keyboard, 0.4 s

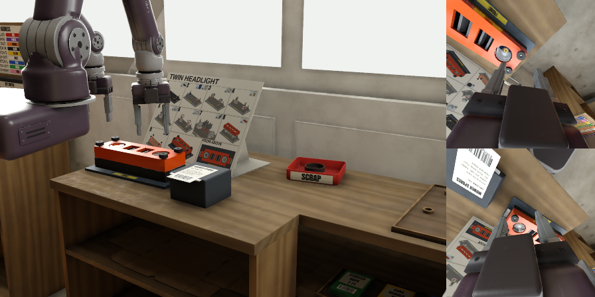R -190 299 1261, 0 100 1, -98 0 -19, 60. L -384 305 1455, 2 100 1, -100 1 10, 60. Base. Camera 470, 0 27 96, 100 1 0

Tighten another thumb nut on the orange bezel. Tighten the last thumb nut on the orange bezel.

R> a2 r4 s6 L> a15 r10 s20
